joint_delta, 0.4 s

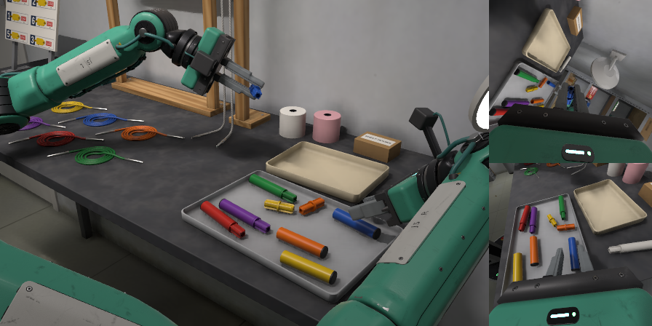R joints 43 50 -15 70 -77 99 -74, 643 -450 51, 13 78 -61, 99 -16 0, 29. L joints 68 4 -54 80 -114 54 -85, 702 -192 174, 35 -82 -45, 35 -33 88, 12. Torso joints 469. Camera 52 -691 435, 70 56 -45, 62 -78 -1

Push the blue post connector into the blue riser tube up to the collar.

R493499497501493489496500 L500500500500500500500488
